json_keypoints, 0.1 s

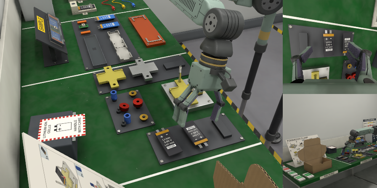R 575 443 55, 22 28 -93, 92 25 30, 100. Base. Camera 758 946 589, -6 -76 -65, -99 11 -3
{"arm": {"points": [548.2, 409.1, 166.9, 519.7, 428.3, 37.2, 630.7, 457.8, 72.9]}, "base": [0.0, 0.0, 0.000]}

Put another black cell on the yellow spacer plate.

{"arm": {"points": [549.8, 410.4, 166.5, 520.0, 428.3, 36.9, 631.3, 458.1, 71.1]}, "base": [-0.2, -0.1, 0.000]}
